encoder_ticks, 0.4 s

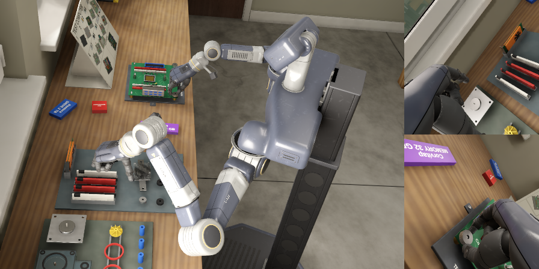R joints 77 77 -92 97 90 -47 -35, 510 -298 42, 20 -6 -98, 68 72 9, 7, tips 13 34 123, 15 68 125, 7 45 62, -10 43 56, -22 42 51. L joints 80 84 -47 102 80 -97 15, 431 395 251, 1 1 -100, -100 0 -1, 72, tips 15 13 123, 15 -106 123, 6 -43 74, -10 -40 66, -21 -39 59. Torso joints 461. Base. Camera -51 1276 1293, 19 -73 -66, -93 -35 11
2927,2929,997,3154,3075,1511,1654,7,13,34,123,15,68,125,7,45,62,-10,43,56,-22,42,51,2962,2999,1512,3213,2958,939,2218,72,15,13,123,15,-106,123,6,-43,74,-10,-40,66,-21,-39,59,461,0,0,2048

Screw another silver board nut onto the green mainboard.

2926,2930,995,3156,3073,1512,1660,29,15,16,124,15,75,125,7,45,69,-10,41,61,-21,40,55,2962,2999,1511,3213,2957,940,2217,72,15,12,123,15,-106,124,6,-43,74,-10,-40,66,-21,-39,59,461,0,0,2048
